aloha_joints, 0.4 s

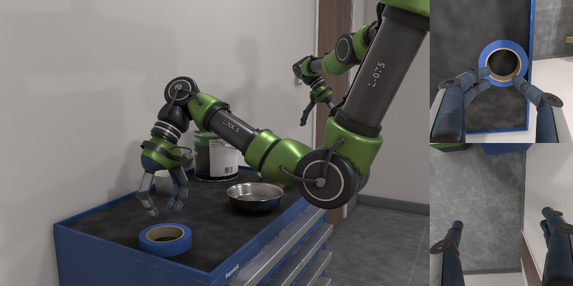R joints 42 64 23 -28 -115 -47, 529 -683 126, 0 0 -100, 100 0 0, 126, tips 0 -75 146, 12 74 147, -12 74 147. L joints -3 15 102 -41 -104 -114, 552 264 83, 0 0 -100, 21 98 0, 34, tips 0 26 146, 12 -25 146, -12 -25 146. Torso joints 761. Camera 29 854 382, 54 -82 -20, -84 -55 -3
[-0.052, 0.253, 1.778, -0.712, -1.819, -1.986, 0.27, 0.000, 0.026, 0.146, 0.012, -0.025, 0.146, -0.012, -0.025, 0.146, 0.729, 1.112, 0.394, -0.493, -2.015, -0.827, 1.00, 0.000, -0.075, 0.146, 0.012, 0.074, 0.147, -0.012, 0.074, 0.147, 0.761]

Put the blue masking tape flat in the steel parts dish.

[-0.046, 0.240, 1.763, -0.706, -1.795, -1.971, 0.27, 0.000, 0.026, 0.145, 0.012, -0.025, 0.146, -0.012, -0.025, 0.146, 0.729, 1.112, 0.395, -0.493, -2.015, -0.827, 1.00, 0.000, -0.075, 0.146, 0.012, 0.074, 0.147, -0.012, 0.074, 0.147, 0.761]
